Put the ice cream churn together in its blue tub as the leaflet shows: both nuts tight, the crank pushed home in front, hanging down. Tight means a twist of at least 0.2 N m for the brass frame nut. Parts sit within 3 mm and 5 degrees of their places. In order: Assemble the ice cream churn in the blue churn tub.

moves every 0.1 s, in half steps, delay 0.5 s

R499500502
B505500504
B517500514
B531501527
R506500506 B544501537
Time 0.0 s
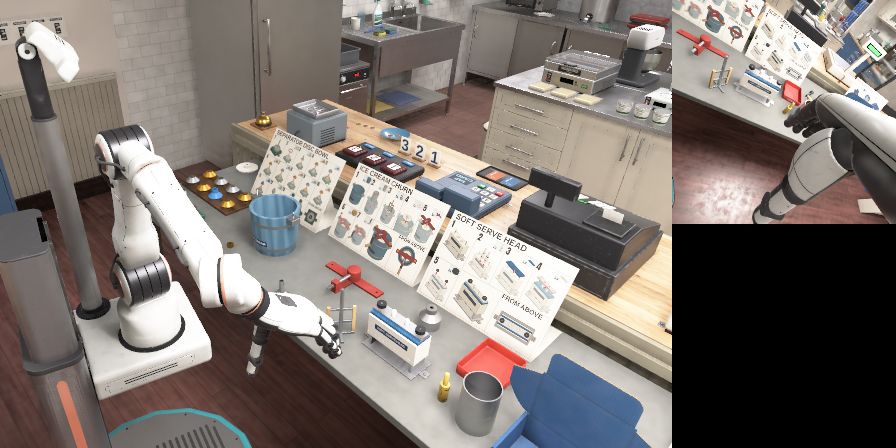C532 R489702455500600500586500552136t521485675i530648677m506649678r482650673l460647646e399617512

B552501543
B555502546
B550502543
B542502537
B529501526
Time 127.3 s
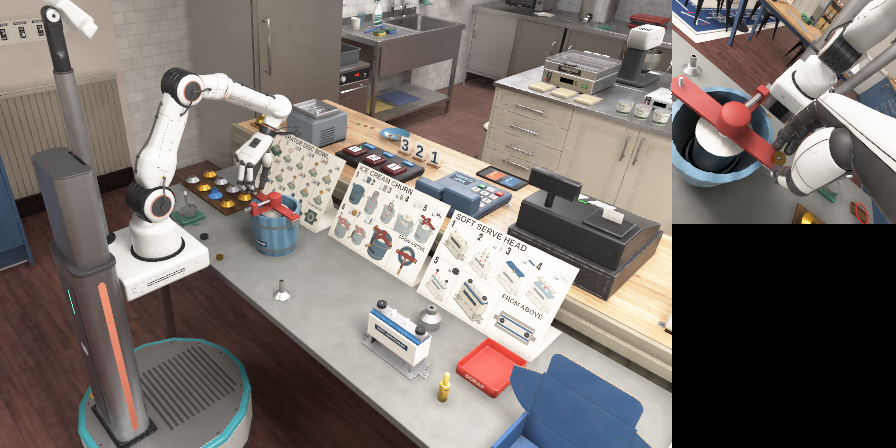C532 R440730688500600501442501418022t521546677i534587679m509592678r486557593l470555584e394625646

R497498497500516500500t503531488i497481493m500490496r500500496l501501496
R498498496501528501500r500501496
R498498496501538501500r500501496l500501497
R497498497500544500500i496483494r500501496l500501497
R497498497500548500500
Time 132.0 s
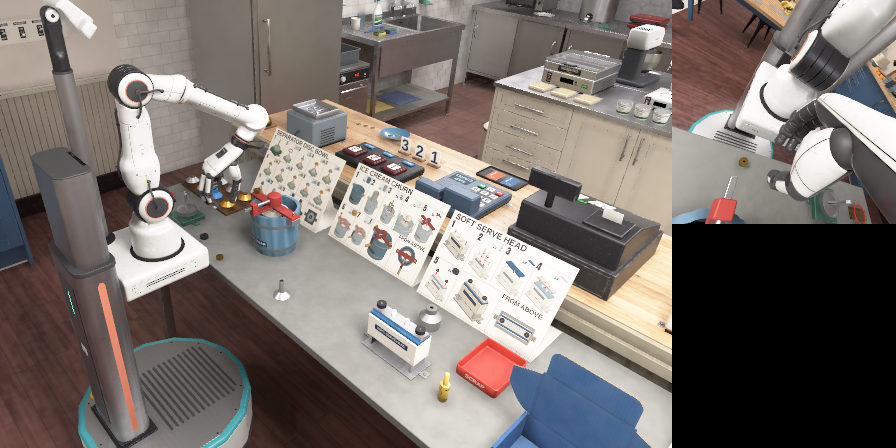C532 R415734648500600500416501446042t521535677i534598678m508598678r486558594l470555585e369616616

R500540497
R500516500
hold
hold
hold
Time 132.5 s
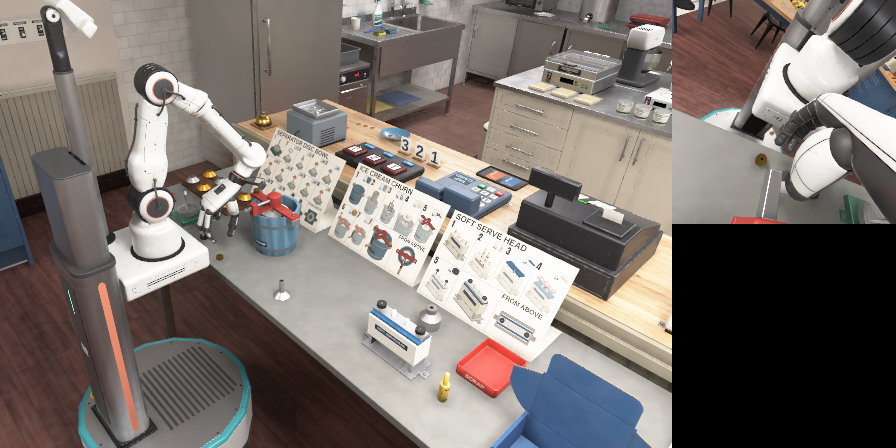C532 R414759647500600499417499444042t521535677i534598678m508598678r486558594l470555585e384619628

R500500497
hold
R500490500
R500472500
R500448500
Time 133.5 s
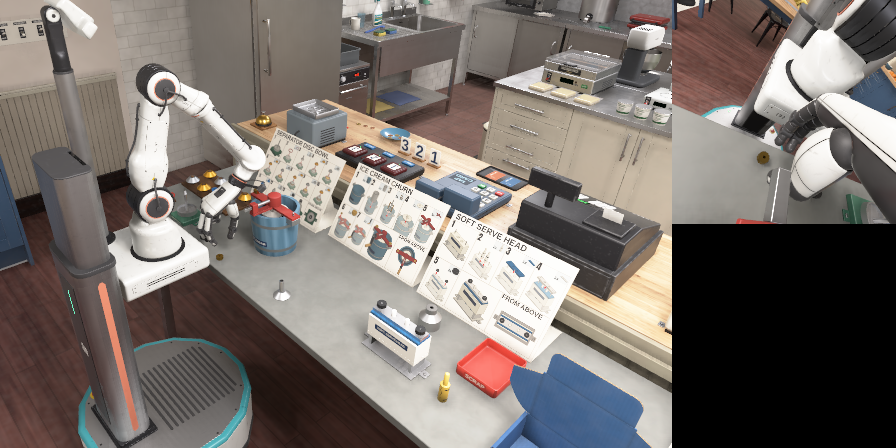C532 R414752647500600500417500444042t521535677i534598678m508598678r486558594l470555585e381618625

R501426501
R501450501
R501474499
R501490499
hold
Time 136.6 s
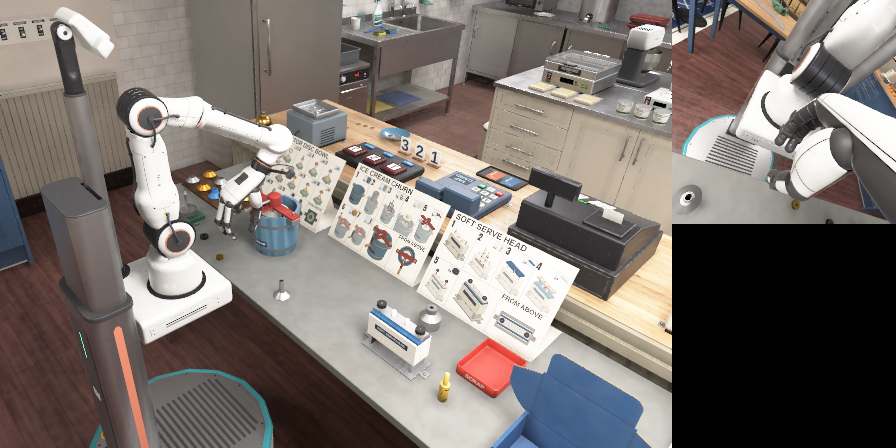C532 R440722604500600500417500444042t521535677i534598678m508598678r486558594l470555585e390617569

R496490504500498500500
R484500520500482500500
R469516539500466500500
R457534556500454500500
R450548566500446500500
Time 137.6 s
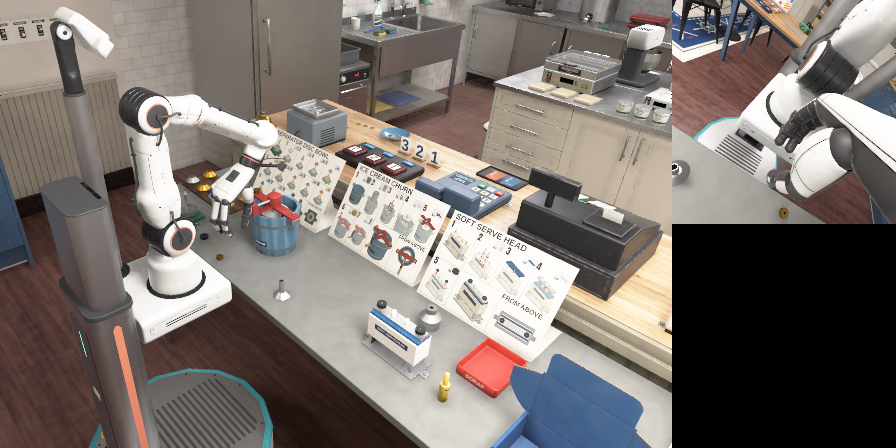C532 R430729618501600498445499417042t521535677i534598678m508598678r486558594l470555585e394616572

R450570563506444503500
R457568556504448501500
R468560544503454503500
R481542526504472504500
R493524507504488504500
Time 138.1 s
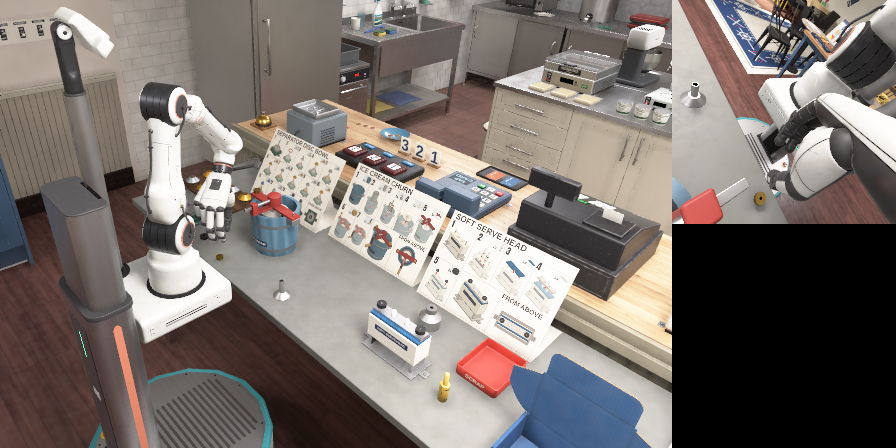C532 R415748637501600498496498400042t521535677i534598678m508598678r486558594l470555585e398618591

R501508499
hold
hold
R505508494
R509520490
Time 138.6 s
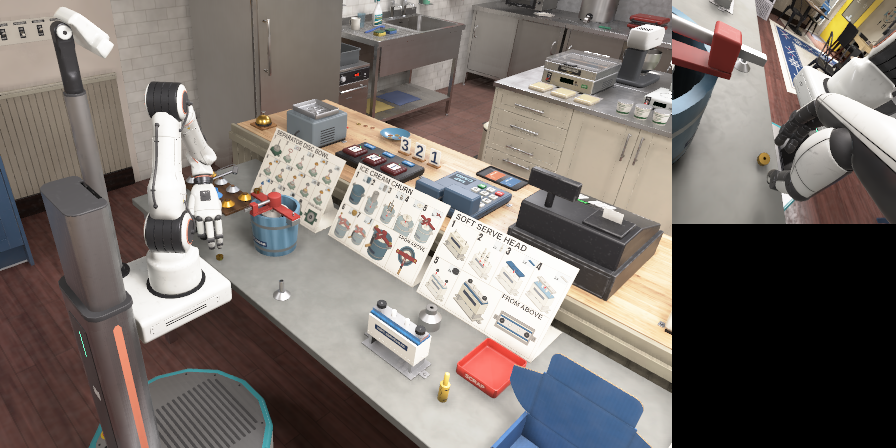C532 R408760645500600499525499403042t521535677i534598678m508598678r486558594l470555585e395622605

R515532487
R516540482
R512542487
R505538494
R501526499
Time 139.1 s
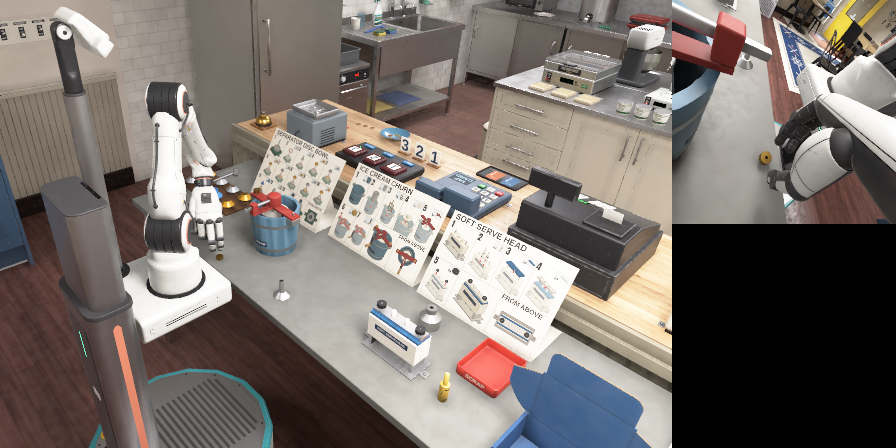C532 R409763644500600500525500403042t521535677i534598678m508598678r486558594l470555585e395623606

R500514497
R501504499
hold
hold
hold
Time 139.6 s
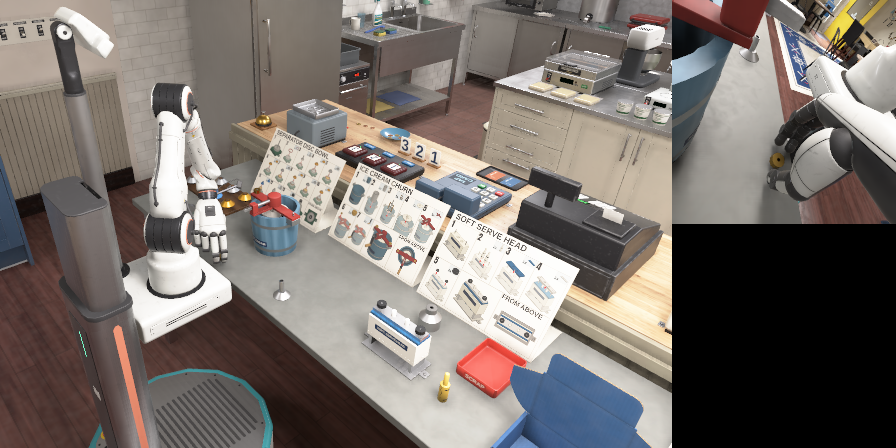C532 R411773642500600500524500403042t521535677i534598678m508598678r486558594l470555585e396626613

Rt500507500i500495500m500493499
Rt500513500i500489500m500488499
Rt500514500i500488500m500487500
R501502496t501507498i500497499m500498499
Rt502519494i499492497m500492496r500500497l500501497
Rt503530489i498487496m500487494r500500496l501500496
Rt503530488i497484495m499484493r500500496l501500496
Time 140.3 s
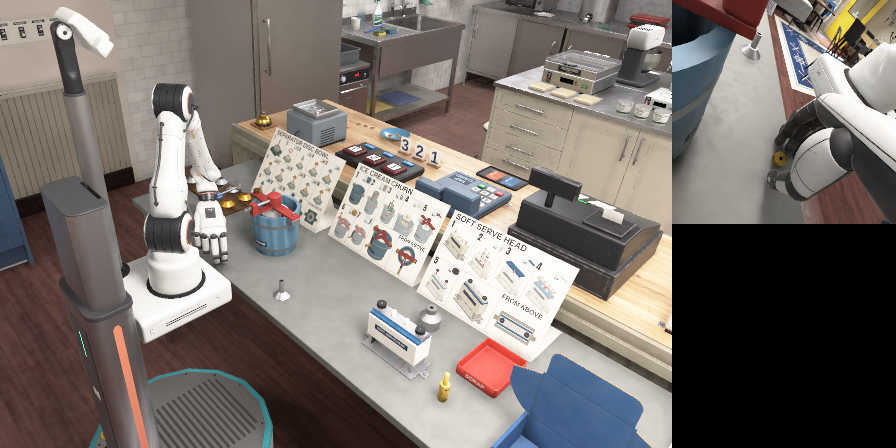C532 R412774642500600500525500403031t521540677i534593678m508591678r486558594l470555585e396626613

Rt503529489r500500496l501501496
Rm499484494r500500496l501501496
Rt502529489r500501496
Rr500501496l500501497
R501488499m500485493r499501496l500501497
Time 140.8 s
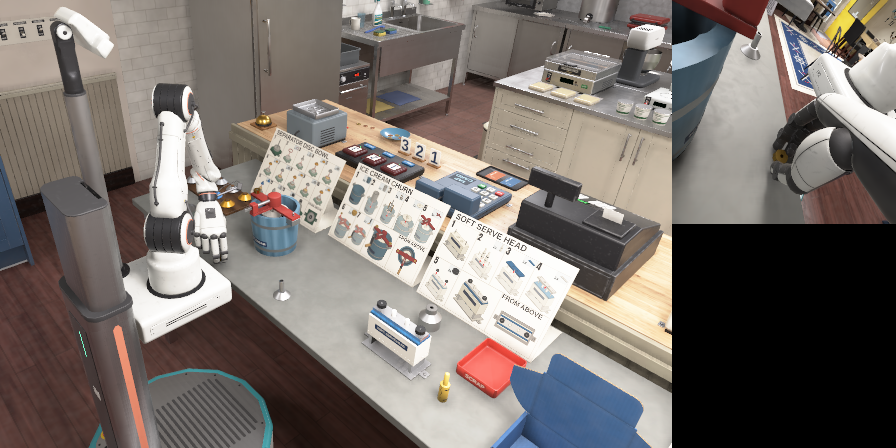C532 R412774642500600500525500403015t522550675i534586677m509586677r486557590l470556581e397626613

R501468499
R500442497t502528489r499501497l500501497
R498414496
R499400483500494500500
R504402463499482499500t501527490i498486495m500486493r500502498l500501499
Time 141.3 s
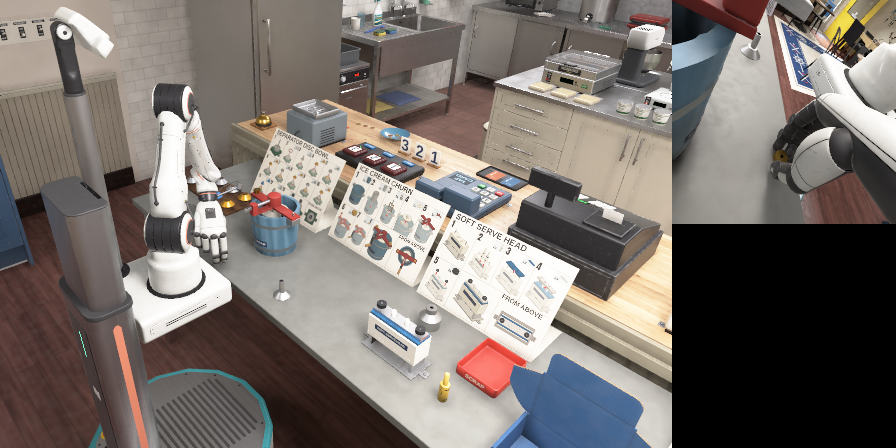C532 R412774642500600500525500403015t522550676i533586677m508585677r486558584l470557576e396626612

R521410451499466499500
R549418456499448499500
R576424467499438499500
R594434483497436497500
R605444498497436497500
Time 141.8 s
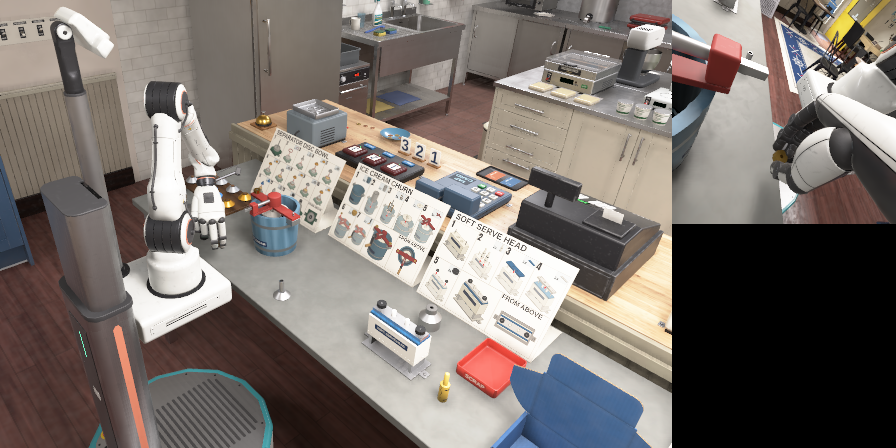C532 R412753640499600501529501404015t522550676i533586677m508585677r486559581l469559573e395618590

R612450511498434496500
R614456518500438494500
R613462528500440494500
R612468538500442494500
R609476546501446493500
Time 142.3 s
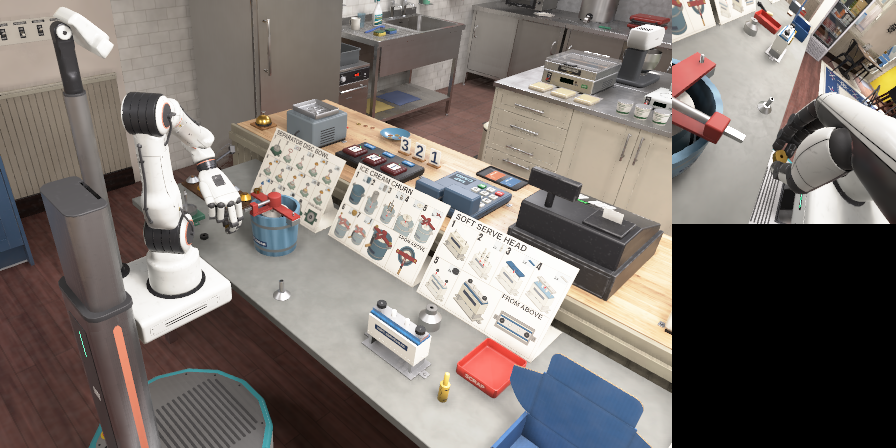C532 R430732631498600501573502432015t521549676i534586677m509586677r486560579l469560572e393618558

R600486551501452493500
R577500549503464494500
R553508537504478493500
R525508520503490494500
R507504507
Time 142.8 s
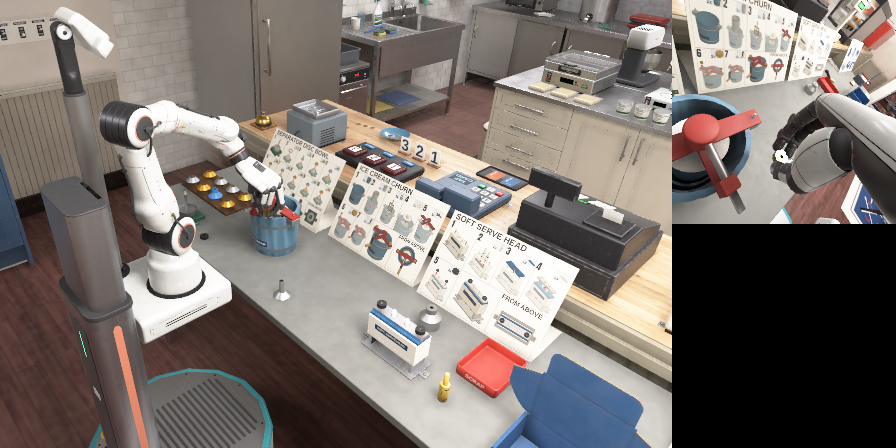C532 R463722640497600499599503488015t521549676i534586677m509586677r486560579l469560572e386618556

hold
R499500499503500497500
hold
hold
R500502503
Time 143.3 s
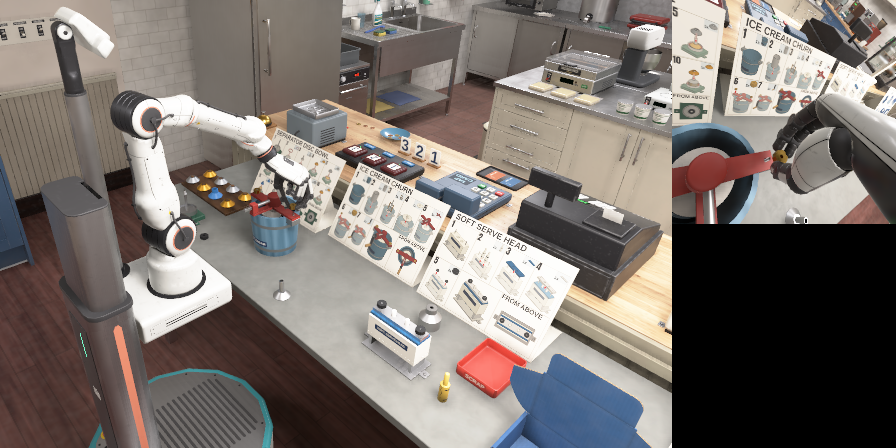C532 R476723649498600499600502507015t521549676i534586677m509586677r486560579l469560572e389617565

R500506506
R499510507
R497512506
R499514501
R500512500
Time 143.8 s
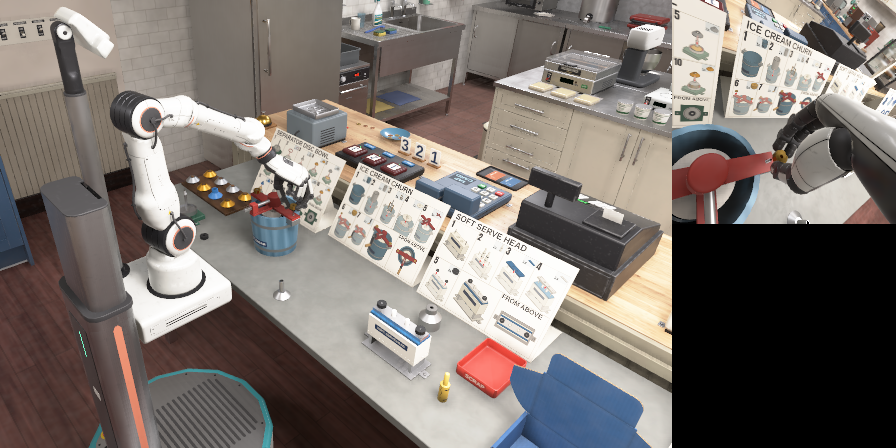C532 R475723649500600500600500507015t521549676i534586677m509586677r486560579l469560572e389617564

R500508500
R500504500
hold
hold
Ri498485495m499485494
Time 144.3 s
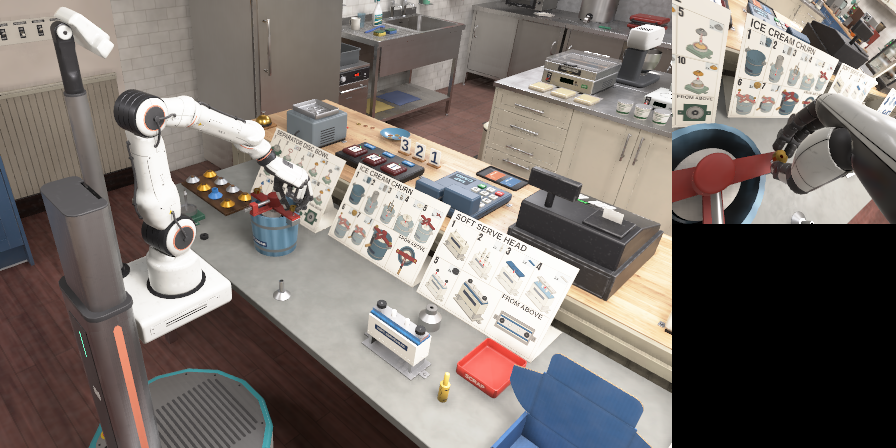C532 R475727651500600500600500507015t521549676i534586677m509586677r486560579l469560572e391617567

hold
hold
R499502499
R499504499
R500506500t503525491i497487495
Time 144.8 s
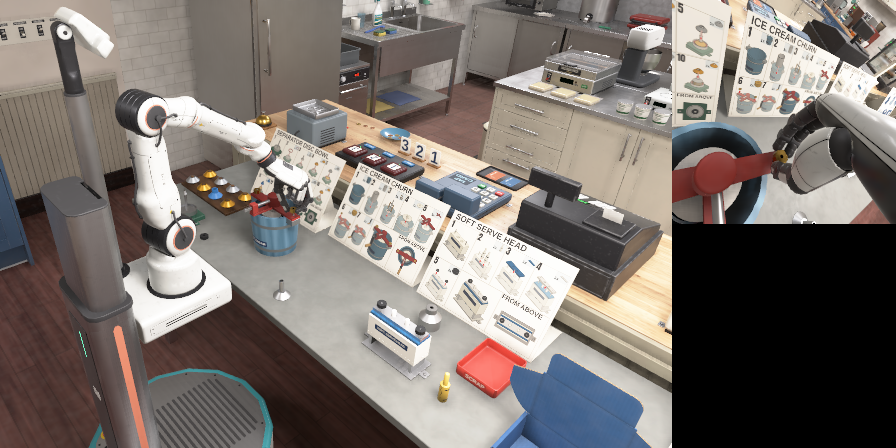C532 R475727651500600500600500507015t521549676i534586677m509586677r486560579l469560572e391617567

R500508500
R499508499
R499506499t503524492i497488496m499486494
hold
Rt503525491
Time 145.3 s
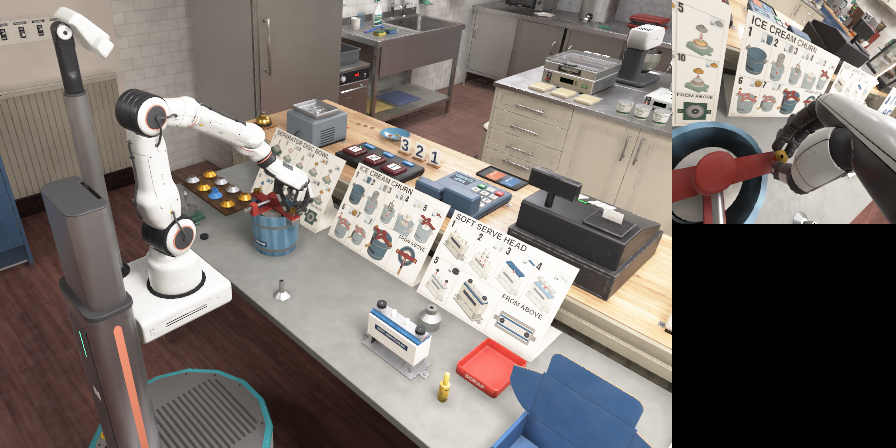C532 R475728651500600500600500507015t520550676i535585677m509586677r486560579l469560572e391617567

hold
hold
R500500500500526500500
R501500501500554500500
R501500501500576500500
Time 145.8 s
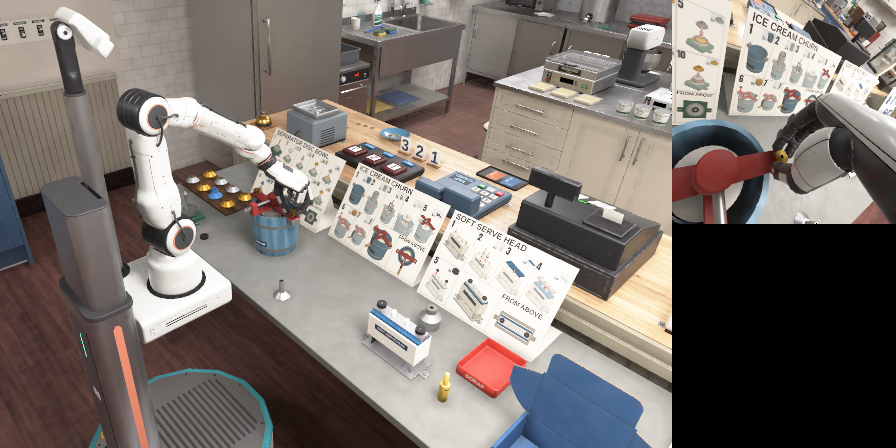C532 R475730651500600500600500507015t520549676i534585677m508586677r486560579l469560572e392617568

R503500503500594500500t503524492
R503500503499606501500
R504500501499612501500
R504502501499616501500
R504502501499618501500
R506500500500616503500
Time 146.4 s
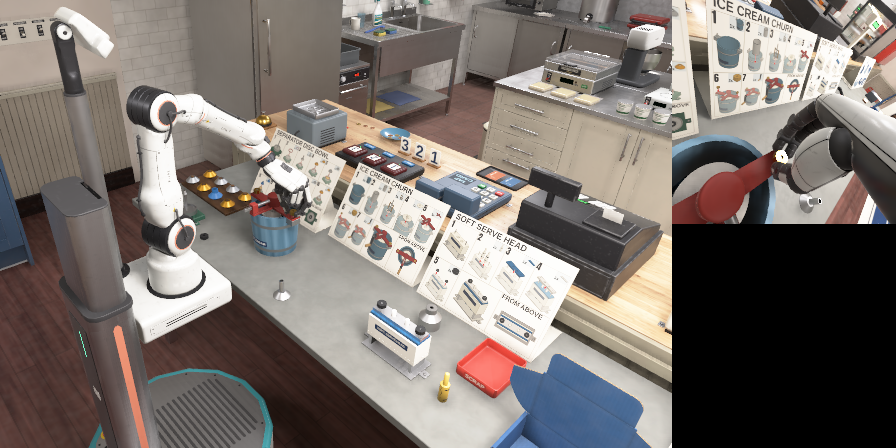C532 R475730651501600501589500454015t520549676i534585677m508585677r486560579l469560572e399617581

R506502500500616503500t504523492m500487494
R506502497500616503500
R506502497501614501500
R504502496503612500500
R504500496504606501500
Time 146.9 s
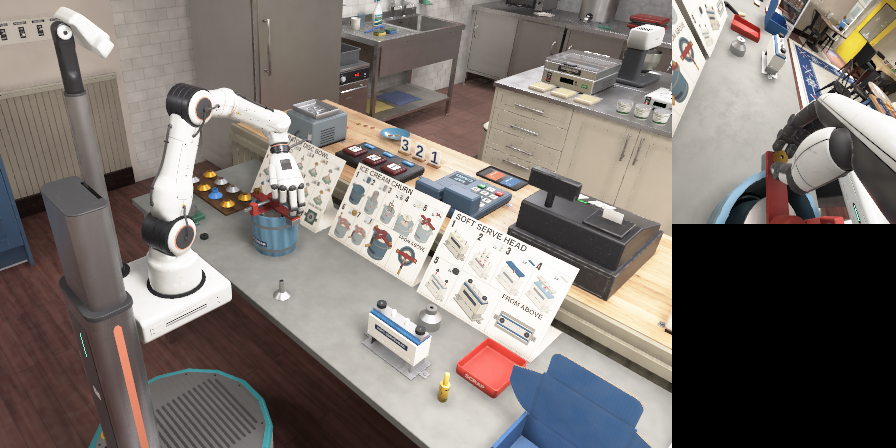C532 R476730651502600500511500401015t520549676i534585677m508585677r486560579l469560572e417626605

R504500496504588501500
R503500494503566500500t503524492i498487495
R503500497503536500500
R503500497
hold
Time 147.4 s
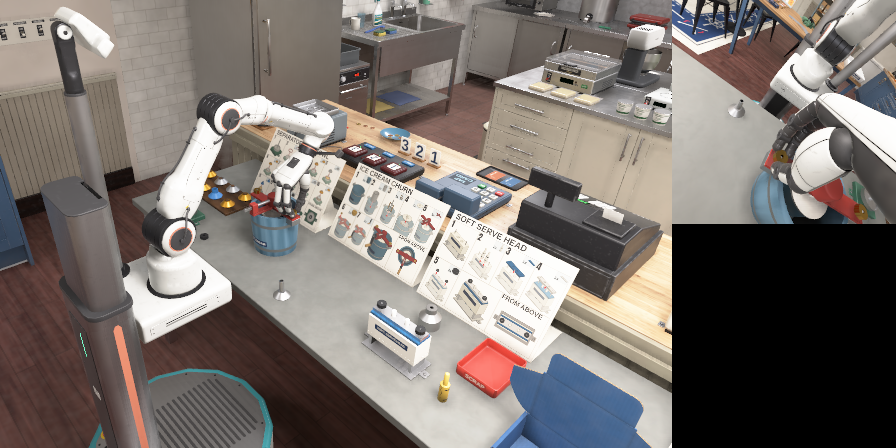C532 R477730651501600499418500443015t521549676i534585677m508585677r486560579l469560572e432632606

hold
R500498497t501512496i498493498m500493497
R499496499500494500500t499500500i500500501m500499500
R499494499500472500500t500499500i500501500m500501500
R499494499500446500500t500499500i500501500m500502500
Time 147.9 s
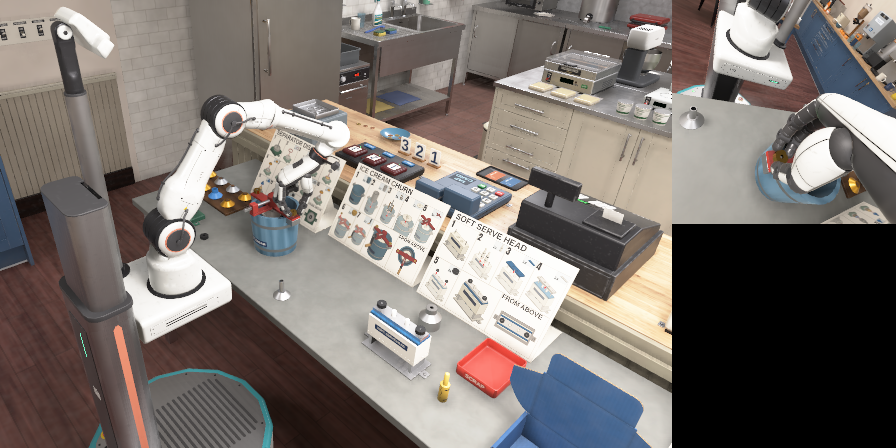C532 R477730650500600499402500481015t521549676i534585677m508586677r486560579l469560572e433630602

R499496499500420500500t500499499i500502499m500502499
R497498500500400500500t500498500i500503500m500502500
R497498500499390499500t500497500i500503500m500503500
R497498500499386499500t500498500i500501500m500502500
R497498500499384499500t500497500i500501500r500499502l500499502
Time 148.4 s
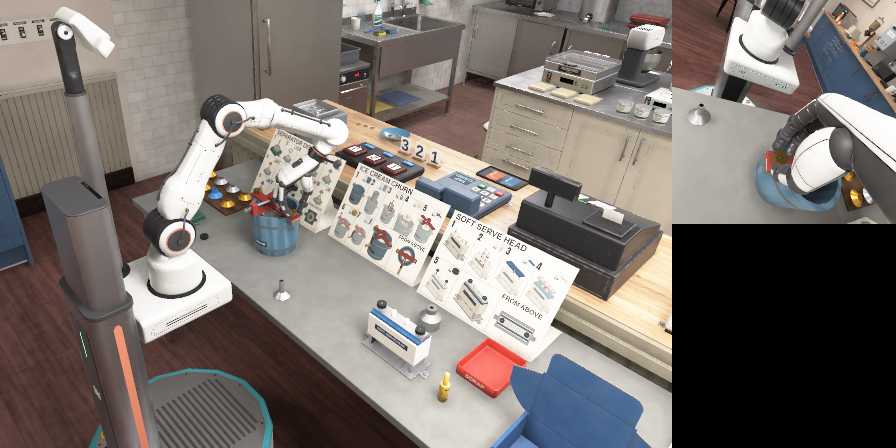C532 R477729650500600501411500454020t521546676i534586677m508588677r486560579l469560572e432631604

R497498500497384497500i500501500m500501500r500495505l501496504
R499496499497386497500i500502501r500498508l500498506
R497496497499384499500t501499501i499502501m501501501r500499506l501499504
R496496496500384500500r500500504l501499508
R496496496501386499500r500500503l501499506
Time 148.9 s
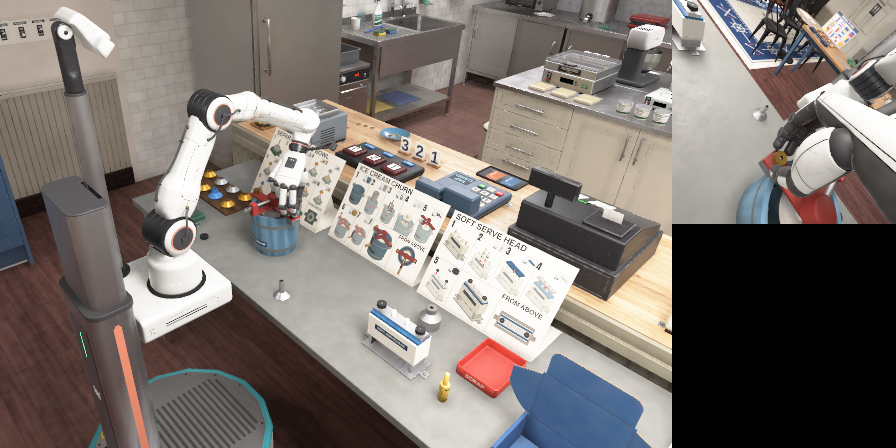C532 R476729651499600501488501401026t520543676i534589677m508591677r486560580l469559573e419627606

R497498497501394499500r500500503l501499505
R497498497501402499500t500504500i500497500m500497500r500500505
R498500496503420497500t500506500i500495500m500495500
R497500494503440497500t500506500i500494500m500495500
R497500497504468498500t500501500i500494500m500495500
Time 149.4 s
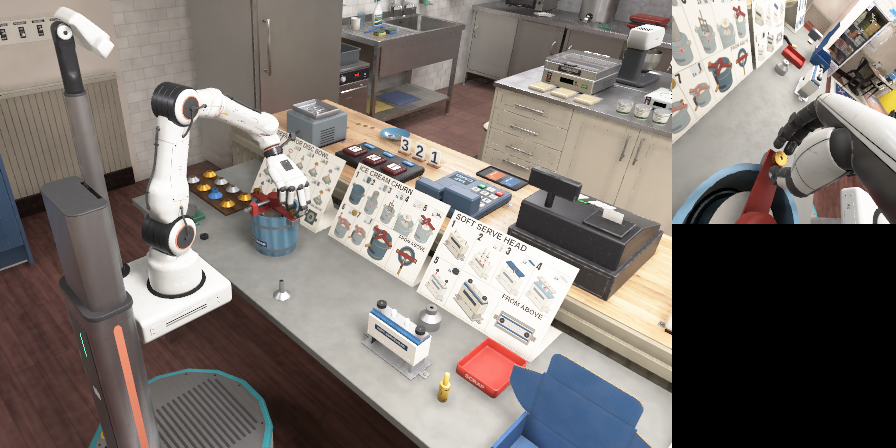C532 R476729651499600500583501444030t521541677i533592678m509592678r486557589l470555583e402618585

Rt500507498i500497499m500498499
R500498497501500499500t502518494i499493497m499493496r500501496l500501497
Rt503527490i498490495m499489494r500500496l501500496
Rt502525491r500500496l501501496
R503496500500504500500t503528489i497487495m500487494r500500496l501501496
